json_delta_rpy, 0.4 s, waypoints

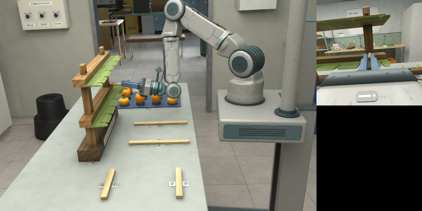R 584 -45 172, 97 12 20, 12 -99 0, 9. Base. Camera 211 1263 581, 16 -92 -36, -99 -15 -5

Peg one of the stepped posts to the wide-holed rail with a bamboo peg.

{"arm": {"position": {"x": 12.8, "y": 1.7, "z": -2.1}, "rotation": {"roll": -0.3, "pitch": 0.3, "yaw": 0.0}, "grip": 0.00}}
